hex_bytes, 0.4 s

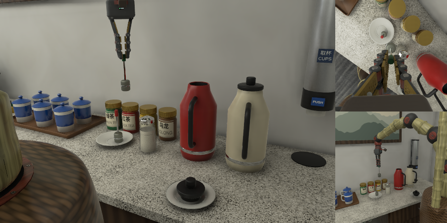R -160 103 993, 0 100 0, 96 0 29, 11. Camera 462, -1 31 95, 100 2 0

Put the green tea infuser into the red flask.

55DB7C66D80B809800FFF
